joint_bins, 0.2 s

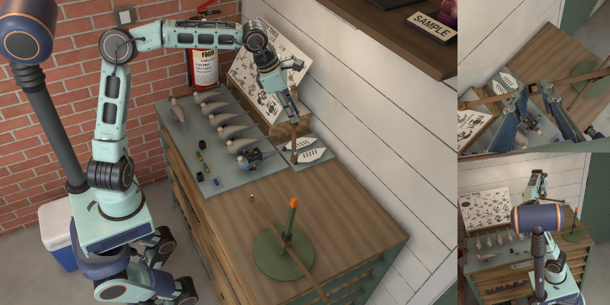R joints -54 26 -79 87 22 60 9, 591 -88 370, 40 -25 -88, -53 -84 0, 25. Torso joints 328. Base. Camera 35 -785 1092, 30 63 -72, 90 -43 0

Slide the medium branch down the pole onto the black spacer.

136 129 119 130 125 131 141 0 128 128 128 128
